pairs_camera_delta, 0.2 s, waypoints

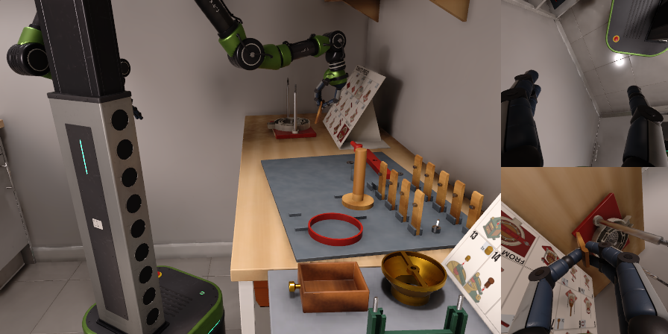R 286 -254 1485, -31 72 62, -79 -55 25, 3, tips 0 -11 145, 12 10 146, -12 9 146. L -520 -176 1577, 19 79 58, -48 59 -65, 126, tips 0 75 145, 12 -74 147, -12 -74 147. Base. Camera 1339, -4 -93 -36

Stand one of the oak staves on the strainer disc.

R: position x=-25 y=-34 z=+76 rotation rx=+0.3 ry=-18.9 rz=-10.9 grip=-3 thumb thumb_x=+0 thumb_y=+10 thumb_z=-4 index index_x=+0 index_y=-7 index_z=-3 middle middle_x=+0 middle_y=-9 middle_z=-4 | L: position x=+0 y=+0 z=+0 rotation rx=+0.0 ry=+0.0 rz=-0.1 index index_x=+0 index_y=+0 index_z=+0 middle middle_x=+0 middle_y=+0 middle_z=+0 | base forward=+0 left=+0 turn_left=+0.0
